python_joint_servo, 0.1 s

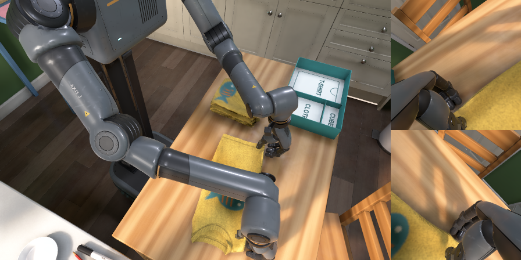R joints 43 21 -28 52 37 -76 3, 644 -236 826, -45 -13 -88, 85 24 -47, 23, tips 17 27 123, 25 66 125, 6 66 125, -14 66 121. L joints 31 12 -37 76 21 -87 56, 564 61 826, -45 -13 -89, -86 -22 46, 23, tips 17 -27 124, 25 -66 125, 6 -66 125, -14 -67 121. Torso joints 735. Base. Camera 626 -442 1541, -34 49 -80, 83 56 -1
right.servo_j([0.751, 0.364, -0.486, 0.906, 0.643, -1.322, 0.051])
right.gripper.move(0.023)
right.move_thumb(0.017, 0.027, 0.123)
right.move_index(0.025, 0.066, 0.125)
right.move_middle(0.006, 0.066, 0.125)
right.move_ring(-0.014, 0.066, 0.121)
left.servo_j([0.545, 0.202, -0.652, 1.332, 0.362, -1.526, 0.970])
left.gripper.move(0.023)
left.move_thumb(0.017, -0.027, 0.124)
left.move_index(0.025, -0.066, 0.125)
left.move_middle(0.006, -0.066, 0.125)
left.move_ring(-0.014, -0.067, 0.121)
torso.move(0.735)
base.move(0.000, 0.000, 0.000)

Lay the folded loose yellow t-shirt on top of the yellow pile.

right.servo_j([0.745, 0.372, -0.479, 0.939, 0.635, -1.331, 0.061])
right.move_ring(-0.015, 0.066, 0.121)
left.servo_j([0.551, 0.206, -0.643, 1.347, 0.363, -1.540, 0.968])
left.move_index(0.026, -0.066, 0.125)
left.move_middle(0.006, -0.067, 0.125)
left.move_ring(-0.015, -0.067, 0.121)
